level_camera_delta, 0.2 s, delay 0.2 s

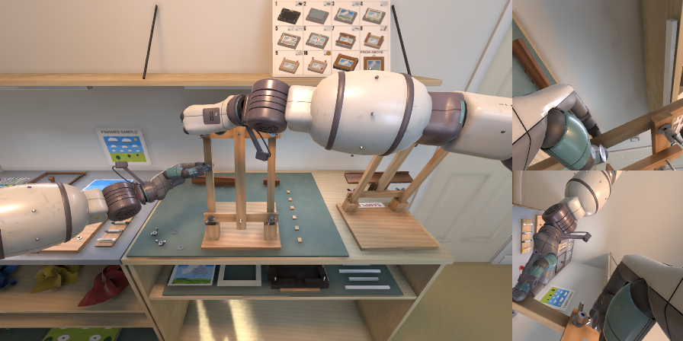R -155 179 562, -33 34 88, -95 -10 -31, 0, tips 30 54 100, 26 59 153, 8 54 93. L -158 323 575, 98 -20 6, 0 -27 -96, 1, tips 22 -44 153, 24 -74 155, 9 -56 79. Base. Head 0 30. Camera 1443, 0 50 87, 100 0 0

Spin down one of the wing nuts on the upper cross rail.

R509500500t500501499i499501500m500499500 L500499500500500500499t504477492i503522492m500500500 B500500500
